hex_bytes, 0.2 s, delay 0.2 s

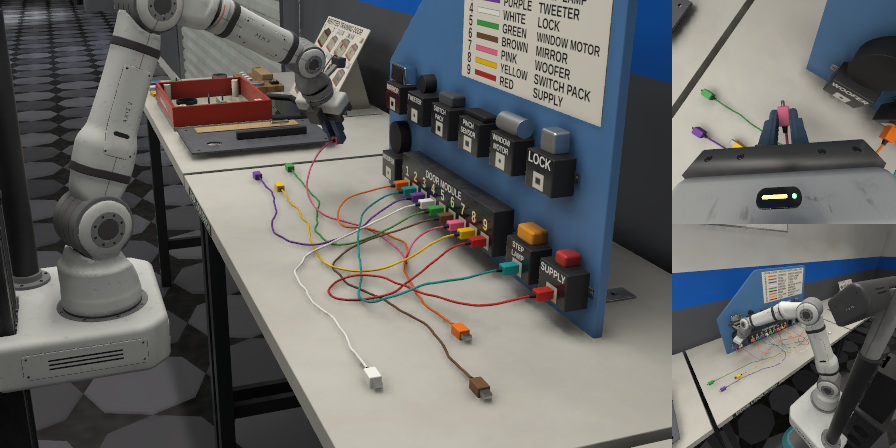R -4 472 1868, 29 85 43, 82 1 -57, 15. Base. Camera 604, 0 34 94, 100 1 0

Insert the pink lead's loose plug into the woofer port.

7C390B83871A80596AFFF800800800
